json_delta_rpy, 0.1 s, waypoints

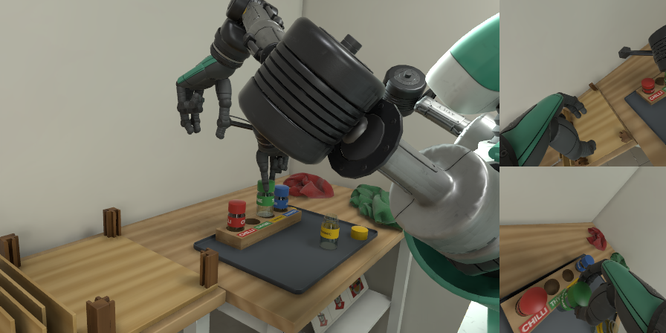R 582 -86 158, -2 -2 -100, 40 -91 1, 36, tips 8 19 124, 24 70 125, 6 71 124, -10 43 56, -22 42 51. L 513 217 338, 0 1 -100, -100 1 0, 52, tips 15 -13 125, 24 -80 125, 6 -80 125, -10 -41 66, -21 -39 59. Base. Camera 6 745 449, 59 -77 -24, -79 -62 5

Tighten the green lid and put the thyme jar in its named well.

{"right": {"position": {"x": 20.6, "y": -3.1, "z": -11.0}, "rotation": {"roll": 0.7, "pitch": -0.2, "yaw": 5.2}, "grip": 0.21, "thumb": {"thumb_x": 4.5, "thumb_y": 29.2, "thumb_z": -7.2}, "index": {"index_x": -1.6, "index_y": -14.1, "index_z": -3.8}, "middle": {"middle_x": -0.2, "middle_y": -13.1, "middle_z": -4.8}, "ring": {"ring_x": 0.7, "ring_y": -0.6, "ring_z": 0.6}, "little": {"little_x": 0.4, "little_y": 0.0, "little_z": 0.0}}, "left": {"position": {"x": 0.9, "y": -0.5, "z": -0.4}, "rotation": {"roll": 0.0, "pitch": 0.1, "yaw": -0.6}, "thumb": {"thumb_x": -0.1, "thumb_y": -0.1, "thumb_z": 0.0}, "index": {"index_x": 0.0, "index_y": -0.2, "index_z": 0.0}, "middle": {"middle_x": 0.0, "middle_y": -0.7, "middle_z": 0.0}, "ring": {"ring_x": 0.0, "ring_y": 0.0, "ring_z": 0.1}, "little": {"little_x": 0.9, "little_y": 0.3, "little_z": -0.2}}, "base": {"forward": 0.0, "left": 0.5, "turn_left": 0.0}}
